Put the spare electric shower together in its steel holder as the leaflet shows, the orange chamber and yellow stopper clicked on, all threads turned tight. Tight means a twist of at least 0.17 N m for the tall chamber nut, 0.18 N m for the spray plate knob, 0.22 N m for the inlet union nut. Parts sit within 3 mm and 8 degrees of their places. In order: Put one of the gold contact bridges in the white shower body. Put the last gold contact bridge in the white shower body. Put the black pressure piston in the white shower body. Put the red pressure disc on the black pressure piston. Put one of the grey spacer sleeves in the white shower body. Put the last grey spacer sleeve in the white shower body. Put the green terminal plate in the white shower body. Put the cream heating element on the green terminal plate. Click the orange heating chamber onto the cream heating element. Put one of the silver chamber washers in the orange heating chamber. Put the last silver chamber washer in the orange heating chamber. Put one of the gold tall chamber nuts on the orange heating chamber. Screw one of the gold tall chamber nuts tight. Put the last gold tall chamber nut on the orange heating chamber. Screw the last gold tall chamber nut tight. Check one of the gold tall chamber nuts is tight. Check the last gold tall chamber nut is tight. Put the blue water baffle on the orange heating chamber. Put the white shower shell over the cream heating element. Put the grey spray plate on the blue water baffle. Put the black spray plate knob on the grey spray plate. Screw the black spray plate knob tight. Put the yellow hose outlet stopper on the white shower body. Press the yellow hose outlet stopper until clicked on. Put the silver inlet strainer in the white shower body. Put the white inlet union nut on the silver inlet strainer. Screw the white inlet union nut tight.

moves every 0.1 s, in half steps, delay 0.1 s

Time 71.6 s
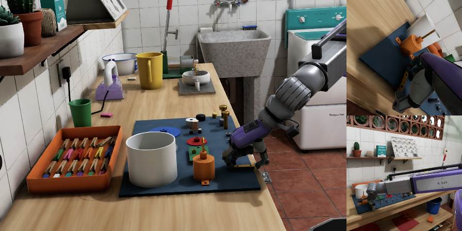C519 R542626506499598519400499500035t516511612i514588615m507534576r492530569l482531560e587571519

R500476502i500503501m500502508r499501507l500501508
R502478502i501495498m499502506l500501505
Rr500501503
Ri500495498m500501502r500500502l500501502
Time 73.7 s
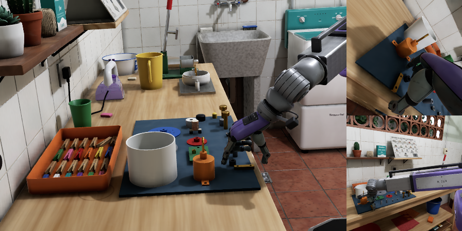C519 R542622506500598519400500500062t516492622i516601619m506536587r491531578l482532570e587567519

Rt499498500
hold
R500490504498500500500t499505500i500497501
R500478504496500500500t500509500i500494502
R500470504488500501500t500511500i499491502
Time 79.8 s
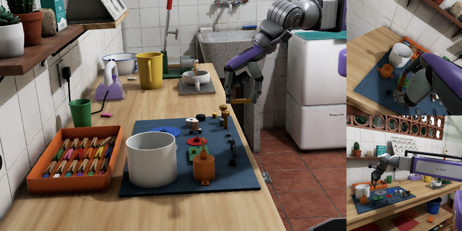C519 R541579512498598483400498501024t515516622i515578623m507533570r492529565l483531556e589533540

R476452606
R474468614
R473484618
R471494620
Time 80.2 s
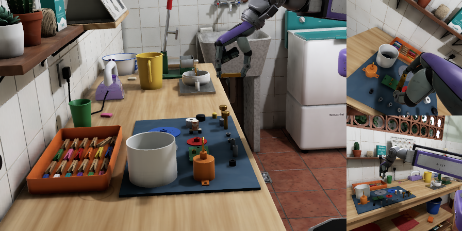C519 R536568531498598482400498501024t515516622i515578623m507533570r492529565l483531556e586524556

R471500620
R471500620
R473500618
R475500620
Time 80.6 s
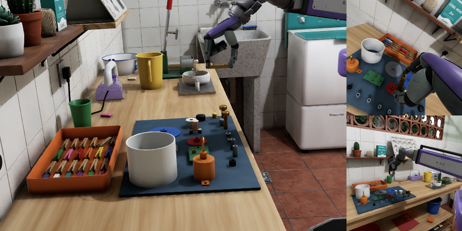C519 R531567554498598482400498501024t515516622i515578623m507533570r492529565l483531556e583524575

R475500618500500500500
R477500620
R479500618
R481500621502500500500
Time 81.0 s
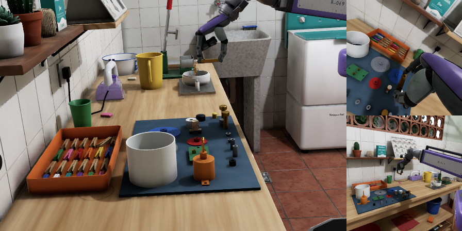C519 R526568581498598482400498501024t515516622i515578623m507533570r492529565l483531556e579525599

R481500619
R483500619
R485500619
R487498621
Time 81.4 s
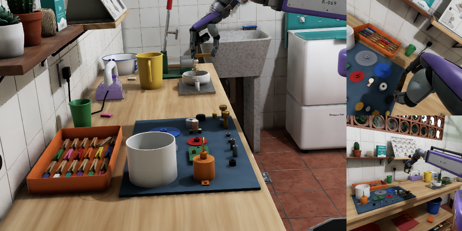C519 R522568604498598482400498501024t515516622i515578623m507533570r492529565l483531556e575525617

R487500619
R489500620500498500500
R491500620
R495500618
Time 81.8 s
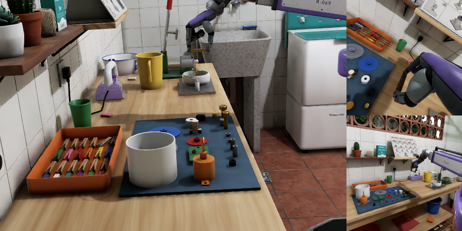C519 R520568628498598482400498500024t515516622i515578623m507533570r492529565l483531556e572524637

R497500620
R497500618
R499498621
R499498619
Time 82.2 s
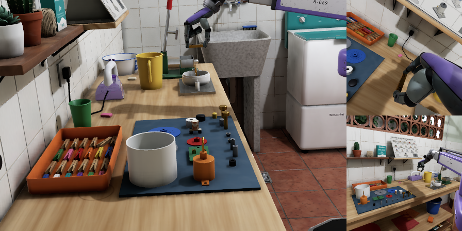C519 R520568652498598481400498499024t515516622i515578623m507533570r492529565l483531556e571524657

R501500619502500502500
R503500621
R503500619
R503502617
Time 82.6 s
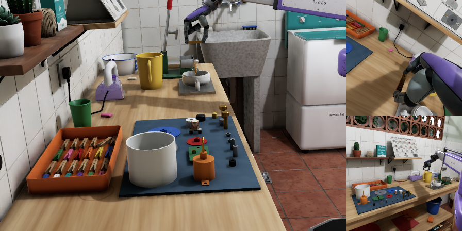C519 R520568676497598482400497499024t515516622i515578623m507533570r492529565l483531556e570524677

R503508619t499510499i502487499m500500499
R503516617
R504534609
R503552603500498500500t501512498
